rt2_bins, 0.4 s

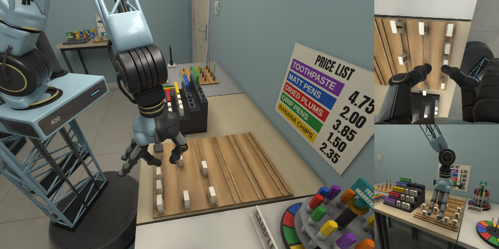R 573 -79 118, 5 3 -100, -91 -41 -6, 22, tips 0 -24 176, 30 121 160, 0 21 178, -30 119 162. Base. Camera 748 -404 525, -23 76 -61, 96 27 -3

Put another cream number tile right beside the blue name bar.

0 136 68 110 128 128 128 218 128 128 128 128 128 128 128 128 128 128 127 128 128 128 128
